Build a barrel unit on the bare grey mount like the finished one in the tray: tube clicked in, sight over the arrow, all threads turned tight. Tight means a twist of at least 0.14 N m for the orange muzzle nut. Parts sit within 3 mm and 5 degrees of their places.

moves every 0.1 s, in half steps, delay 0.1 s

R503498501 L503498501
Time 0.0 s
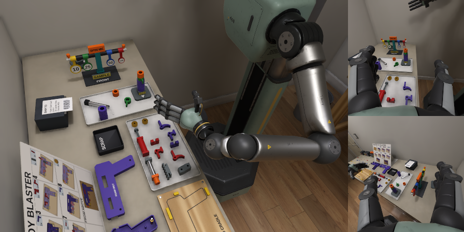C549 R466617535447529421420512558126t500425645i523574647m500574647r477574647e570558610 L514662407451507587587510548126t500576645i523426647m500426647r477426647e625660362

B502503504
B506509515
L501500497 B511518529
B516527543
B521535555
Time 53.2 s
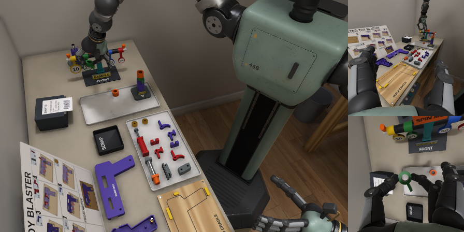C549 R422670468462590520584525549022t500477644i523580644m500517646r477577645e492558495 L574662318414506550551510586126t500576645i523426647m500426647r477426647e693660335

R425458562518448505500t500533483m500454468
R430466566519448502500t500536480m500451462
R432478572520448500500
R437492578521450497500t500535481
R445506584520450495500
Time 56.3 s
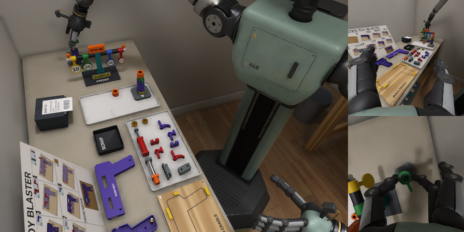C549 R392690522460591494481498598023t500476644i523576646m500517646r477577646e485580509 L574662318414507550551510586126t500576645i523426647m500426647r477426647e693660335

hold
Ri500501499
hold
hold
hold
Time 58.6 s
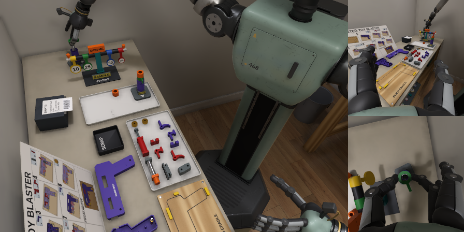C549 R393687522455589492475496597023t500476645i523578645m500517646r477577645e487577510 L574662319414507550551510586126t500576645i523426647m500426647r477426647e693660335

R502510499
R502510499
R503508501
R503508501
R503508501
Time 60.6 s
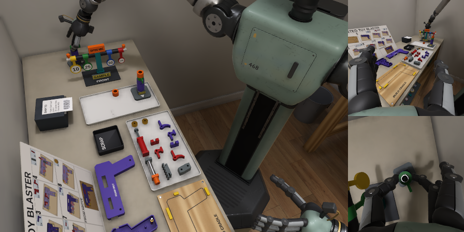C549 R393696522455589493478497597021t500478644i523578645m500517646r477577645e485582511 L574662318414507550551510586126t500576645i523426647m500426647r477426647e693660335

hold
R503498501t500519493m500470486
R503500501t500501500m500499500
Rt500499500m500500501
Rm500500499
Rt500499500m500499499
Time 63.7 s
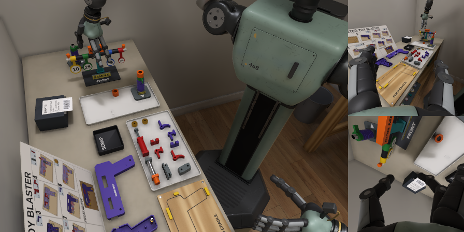C549 R425668474473596501570520431052t500464645i523603629m500534647r477600631e499568516 L574662318414507550551510586126t500576645i523426647m500426647r477426647e693660335

R533532480481570493500
R533536485483570492500
R532540489485572492500
R531540490487572491500
R531542492487570491500
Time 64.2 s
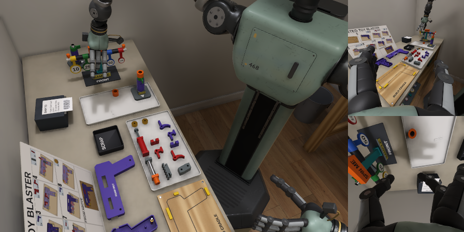C549 R434678470481598502513504401052t500464645i523603629m500534647r477600631e494577518 L574662318414507550551510586126t500576645i523426647m500426647r477426647e693660335

R532544494487572491500
R530546497489574490500
R529548500490574489500
R528552502493574490500
R529554504493576490500
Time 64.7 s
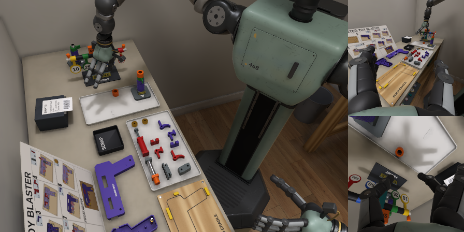C549 R441691469491600502447497415052t500464645i523603629m500534647r477600631e490587519 L574662318414507550551510586126t500576645i523426647m500426647r477426647e693660335

R527552505495576489500
R525548506495570489500
R518534505497552493500
R512522503496534495500
R509510500497516499500
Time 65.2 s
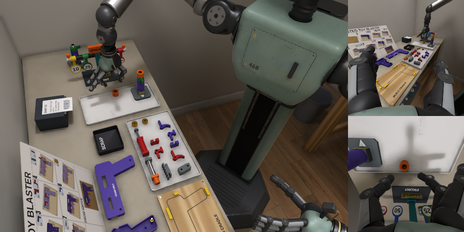C549 R447703470500600500410500456052t500464645i523603629m500534647r477600631e488592519 L574662318414507550551510586126t500576645i523426647m500426647r477426647e693660335

R504502500500506500500
R503498501
hold
hold
R503514501500502500500t500504500m500496500r500502498
R504532500500506500500t500505500m500495500
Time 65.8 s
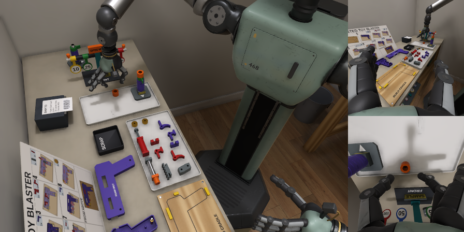C549 R447704470500600500409500459052t500464645i523603629m500534647r477600631e487593519 L574662318414507550551510586126t500576645i523426647m500426647r477426647e693660335

R504542500500508500500t500505500m500494500
R503544501t500506500m500494500
R503538501498502501500t500506500m500494500
R503526501t500506500m500494500
R503514501t500506500m500494500
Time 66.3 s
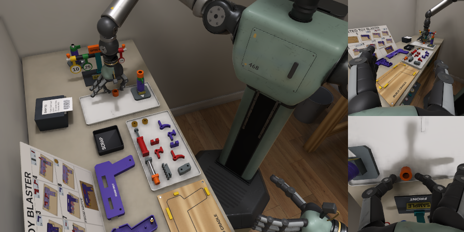C549 R448715469500600499407500463036t500471645i523603629m500526647r477600632e485599518 L574662318414507550551510586126t500576645i523426647m500426647r477426647e693660335

Rt500506500m500494500
Rt500506500m500494500
Rt500506500m500494500
Rt500508497i500499501m500488495
Rt500522490i500495505m500467482r500500499
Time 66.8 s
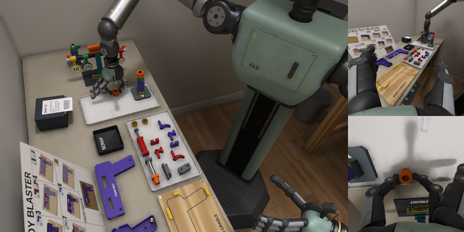C549 R448716470500600499407500463025t500477646i523603629m500520648r477600632e485599518 L574662318414507550551510586126t500576645i523426647m500426647r477426647e693660335

Rt500534481i500494505m500452466r500497503
Rt500536478i500494505m500450462r500494504
Rt500536479i500494505m500449462r500494504
Ri500494505r500494504
R503496501t500535480i500493505r500493504
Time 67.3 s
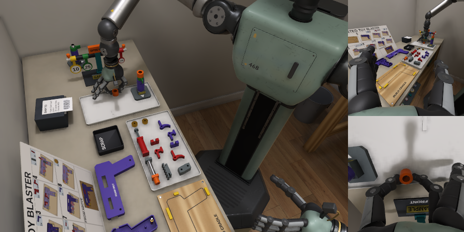C549 R448716469500600499407500463021t500480644i523595635m500519646r477592637e485599518 L574662318414507550551510586126t500576645i523426647m500426647r477426647e693660335

R503488501r500493504
R498474501499496503500r500493504
R486452504498480510500i500496502r500493504
R474430506494464516500i500496502r500493504
R460416510491448522500i500496502
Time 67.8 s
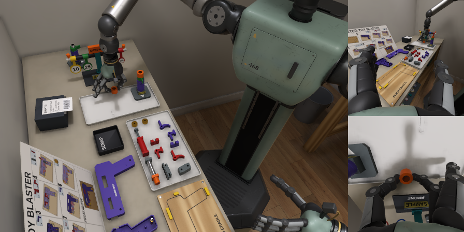C549 R445708470495600498412495454021t500480644i523587641m500519646r477582643e489591520 L574662318414507550551510586126t500576645i523426647m500426647r477426647e693660335

R451410512490436529500i500495502r500497501
R445412515490432531500
R445416515493430532500i500495502r500499500
R445422519498430534500i500496502
R447426523504430536500
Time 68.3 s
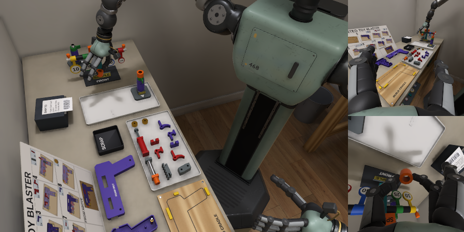C549 R430685473475595481459472413021t500480644i523580644m500519646r477578645e502575524 L574662318414507550551510586126t500576645i523426647m500426647r477426647e693660335

R448430525509430538500
R448434525513432536500
R451440528516434534500
R452446529522432536500e507474488
R453452531524432537500e503474483
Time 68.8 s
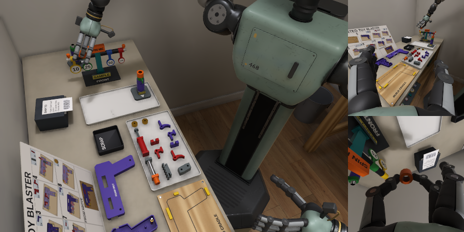C549 R415668479462587470528480406021t500480644i523578645m500519646r477578645e508568524 L574662318414507550551510586126t500576645i523426647m500426647r477426647e693660335

R455456532526434536500
R458462533529436533500
R463468533531438532500
R464472532534436530500
R467478533536436529500
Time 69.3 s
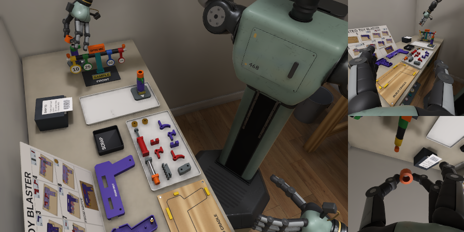C549 R403658487455583466578518440021t500480644i523578645m500519646r477578645e506563518 L574662318414507550551510586126t500576645i523426647m500426647r477426647e693660335

R468482535538438529500
R472488535539438526500
R475492536540436523500
R479498534540436519500
R481504535541436516500
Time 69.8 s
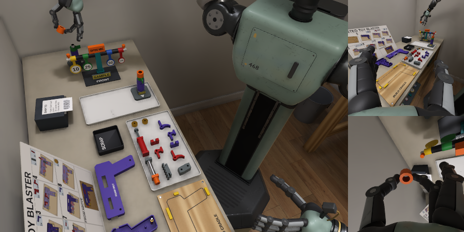C549 R394654497456584469587548505021t500480644i523578645m500519646r477578645e499562510 L574662318414507550551510586126t500576645i523426647m500426647r477426647e693660335

R483508535541436516500
R485512534540434514500
R489514534538434511500
R495520531536434505500
R497526530535432503500
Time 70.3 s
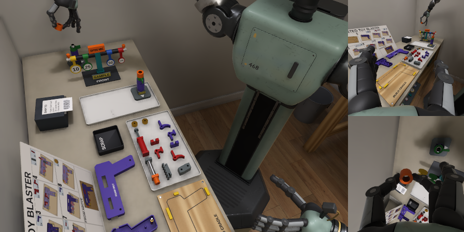C549 R389658506463590476557543570021t500480644i523578645m500519646r477578645e489566501 L574662318414507550551510586126t500576645i523426647m500426647r477426647e693660335

R499530531534432502500
R501532530535432499500
R505536529531432496500
R508542527528430493500
R511546528524428489500
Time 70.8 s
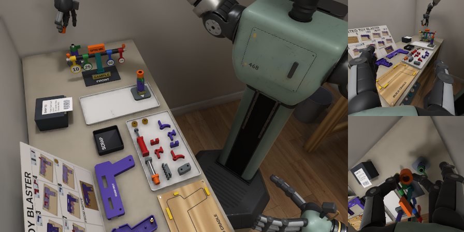C549 R389668515477596485499515599021t500480644i523578645m500519646r477578645e479576495 L574662318414507550551510586126t500576645i523426647m500426647r477426647e693660335

R515550526522426485500
R516552525521428483500
R515550522519434484500
R512538516515448489500
R510522511510466493500
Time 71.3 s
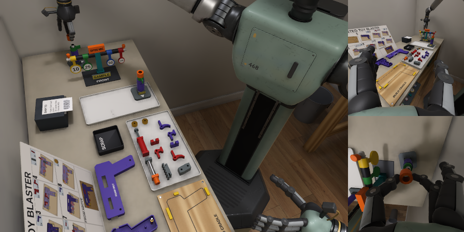C549 R393682522497600497439501579021t500480644i523578645m500519646r477578645e471594493 L574662319414507550551510586126t500576645i523426647m500426647r477426647e693660335

R506508504505484497500
R505500502
R503496501500500500500
hold
hold
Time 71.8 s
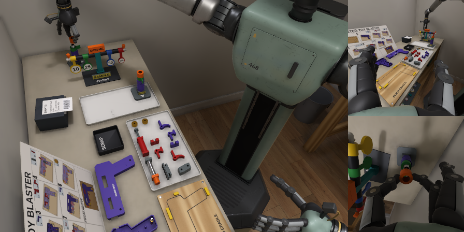C549 R393684523500600500431500572021t500480644i523578645m500519646r477578645e471596493 L574662318414507550551510586126t500576645i523426647m500426647r477426647e693660335

hold
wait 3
R505496497
hold
hold
hold
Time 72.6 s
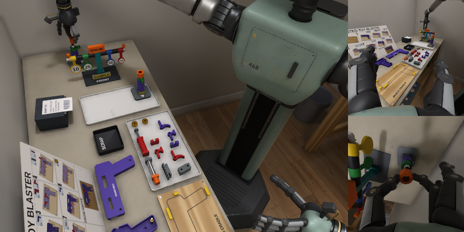C549 R394684522500600500431500572021t500480644i523578645m500519646r477578645e471596492 L574662318414507550551510586126t500576645i523426647m500426647r477426647e693660335

R502500499
R499504498502500504500
R499506498
R500506496502500504500
R500508496501500506500
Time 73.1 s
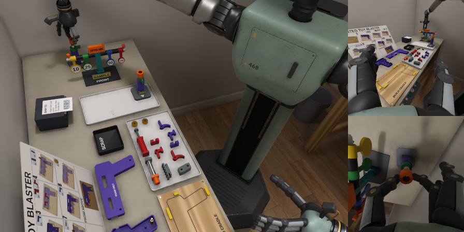C549 R393686522498600501431498572021t500480644i523578645m500519646r477578645e470595491 L574662318414507550551510586126t500576645i523426647m500426647r477426647e693660335

R500506496
R501508497501500502500
R502508499
R503508501
R503498501t500534481m500449461
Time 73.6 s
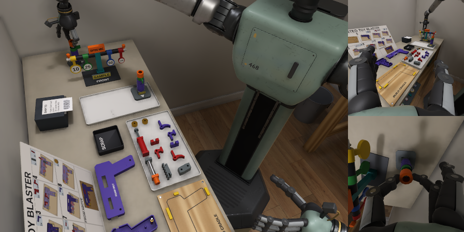C549 R392688521495600502431495572021t500480644i523578645m500519646r477578645e470596489 L574662318414507550551510586126t500576645i523426647m500426647r477426647e693660335

hold
hold
hold
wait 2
R503494501
R505490502
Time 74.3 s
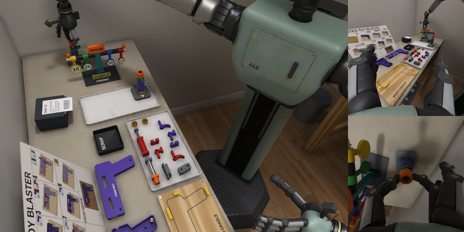C549 R392688521496600502431496572021t500480644i523578645m500519646r477578645e470595489 L574662318414507550551510586126t500576645i523426647m500426647r477426647e693660335

R506488504
R509486505
R512490506
R509494505
R506496504
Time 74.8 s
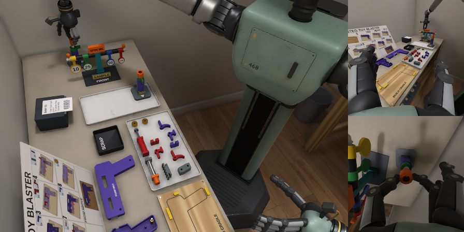C549 R394686522496600502431496572021t500480644i523578645m500519646r477578645e470593489 L574662318414507550551510586126t500576645i523426647m500426647r477426647e693660335

hold
hold
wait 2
R502500499
R498502496
R496504495
